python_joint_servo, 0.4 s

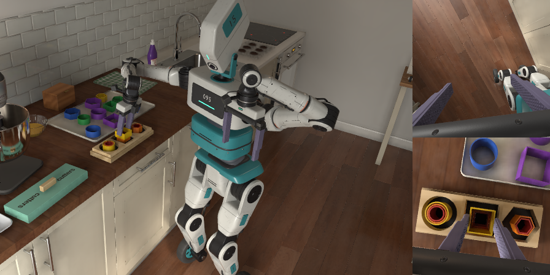R joints 82 67 -74 130 83 -107 131, 360 -315 75, 8 -21 -98, -94 -35 0, 53. L joints 165 65 -127 105 -54 114 -141, 320 361 311, 0 0 -100, 0 -100 0, 128. Torso joints 382. Base. Camera 1234 1130 1017, -61 -62 -50, -74 66 8
right.servo_j([1.429, 1.164, -1.295, 2.274, 1.456, -1.867, 2.287])
right.gripper.move(0.053)
left.servo_j([2.875, 1.132, -2.214, 1.838, -0.939, 1.997, -2.469])
left.gripper.move(0.128)
torso.move(0.382)
base.move(0.000, 0.000, 0.000)

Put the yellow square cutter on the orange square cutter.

right.servo_j([1.404, 1.169, -1.309, 2.276, 1.424, -1.843, 2.284])
right.gripper.move(0.045)
